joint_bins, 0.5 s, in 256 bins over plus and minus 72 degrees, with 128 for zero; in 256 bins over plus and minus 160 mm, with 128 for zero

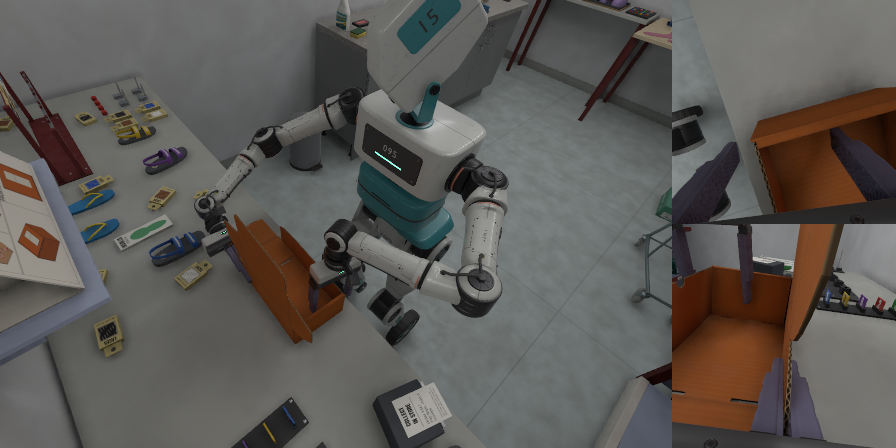R joints 60 34 -71 54 -36 67 -97, 577 -86 866, 5 95 -32, 100 -5 0, 3. L joints 89 32 -93 107 -98 88 -25, 447 120 872, 9 5 -99, 98 -17 8, 105. Torso joints 332. Base. Camera 777 431 1730, -47 -45 -76, -74 67 6

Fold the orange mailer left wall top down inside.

128 128 128 128 128 128 128 1 130 138 124 136 116 119 68 147 128 128 128 128
